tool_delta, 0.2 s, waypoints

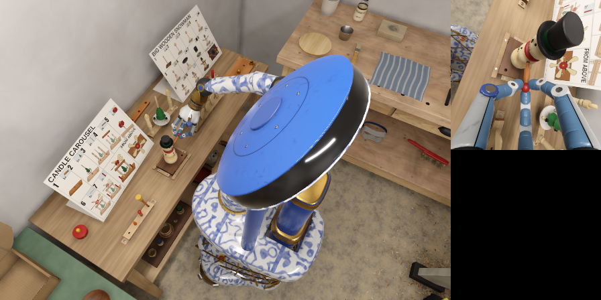R -200 1147 769, -48 80 -36, -76 -18 62, 10, tips 0 -13 146, 11 7 146, -12 6 146. Base. Camera 1281, 0 86 51, 100 0 0

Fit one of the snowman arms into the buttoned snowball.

R499501506500500500490t500510495i487493493m513493492 B500500500
